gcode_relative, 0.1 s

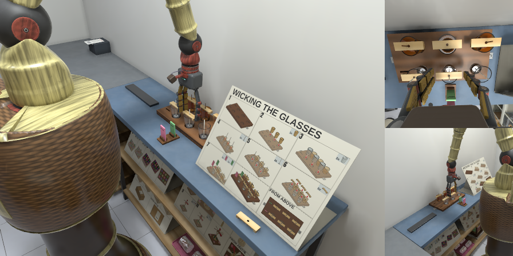R 496 -152 85, 0 0 -100, -27 -96 0, 82. Camera -273 -730 666, 66 49 -57, 60 -80 1

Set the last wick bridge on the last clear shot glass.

G91 G1 X0.0 Y-0.1 Z4.5 A0.0 B0.0 C0.0 S86.7
